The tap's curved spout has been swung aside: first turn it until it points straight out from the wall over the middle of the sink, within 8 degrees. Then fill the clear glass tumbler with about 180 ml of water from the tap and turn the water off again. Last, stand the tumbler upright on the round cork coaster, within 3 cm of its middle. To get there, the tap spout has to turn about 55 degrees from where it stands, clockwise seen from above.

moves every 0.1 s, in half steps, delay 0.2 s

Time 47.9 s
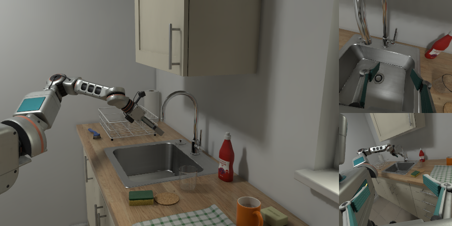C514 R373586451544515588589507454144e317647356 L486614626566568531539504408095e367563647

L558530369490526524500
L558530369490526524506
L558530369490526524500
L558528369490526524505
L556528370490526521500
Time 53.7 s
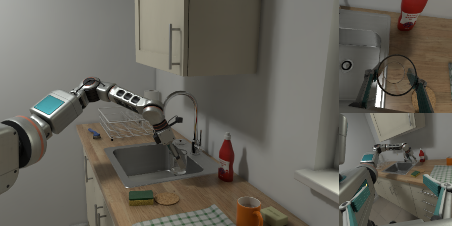C514 R374586451544515588589507454144e316647356 L509639594542590512528499404074e408565628

L452516632501450502500
L456534627501454502500
L464554621501458502500
L471578614501464502500
L477594608503468501500
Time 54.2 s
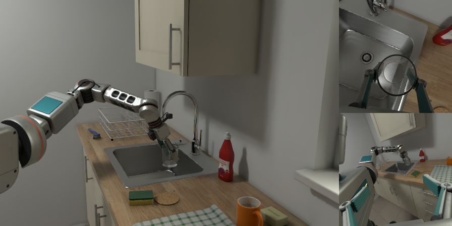C514 R373586451544515588589507454144e316647356 L501641617536590523555499416074e401568636

L480602603503472501500
L482606602502472499500
L484608601500474500500
L483608599500474500500
L484608593500476500500
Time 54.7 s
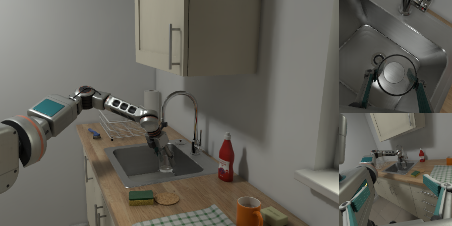C514 R374586451544515588589507454144e316647356 L497659638530590531572500430074e399578642

L485608588502478499500
L487606574
L488602561502490499500
L494588541
L495572525
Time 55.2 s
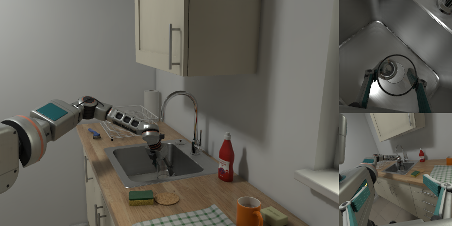C514 R374586451544515588589507454144e316647356 L494682657525590535582500443074e400595646

L497550514
L497532507
L499516503
hold
hold
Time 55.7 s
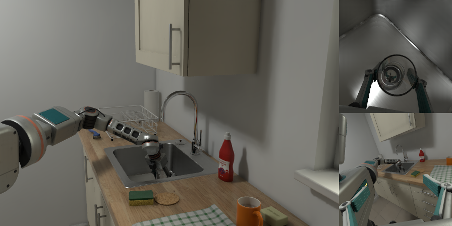C514 R374586451544516588589507454144e316647356 L493694662525590536583500444074e399604647

hold
hold
L498506501500500500534
hold
hold
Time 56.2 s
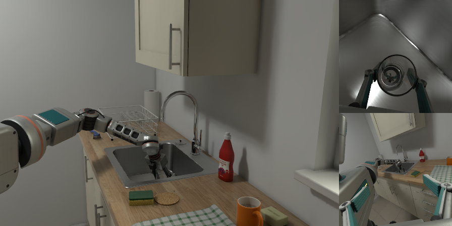C514 R373586451544515588589507454144e316647356 L493694662525590536583500444077e399606647

hold
L499496498
L497486492
L495468486
L489434473
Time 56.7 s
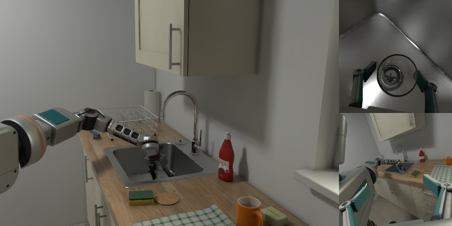C514 R374586451544515588589507454144e316647356 L493695662525590536583500444109e399605647

L482408466501500502493
L490386456506500498500
L504380449511498495479
L528380442519496489500
L551382436526494485486e538426450
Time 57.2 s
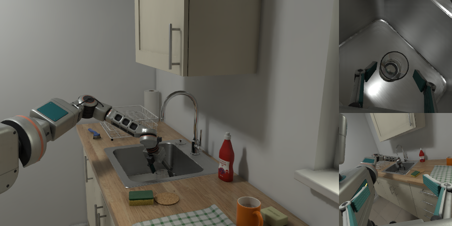C514 R373586451544515588589507454144e316647356 L491680656526589537583500444096e399589645

L566384433531492481500
L576386431533492480487
L583390441531494481500
L588394459528496484491
L594400489523496484500
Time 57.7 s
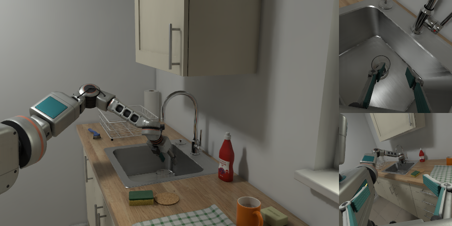C514 R374586451544515588589507454144e317647356 L502657644532578554585501448062e406574635

L601402516518498488492
L605406537517498489500
L607406551515498490494
L606414556513498491500
L601424559513498491500
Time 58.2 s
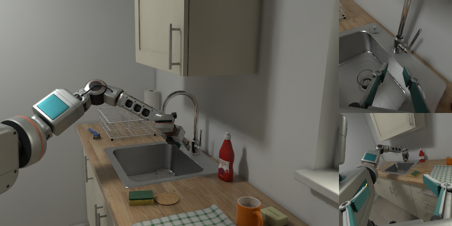C514 R373586451545515588588507454144e316647356 L522636645537565566587501451040e420567617

L587448564
L572476567508500494500
L556502568
L544520564505502497497
L533524555
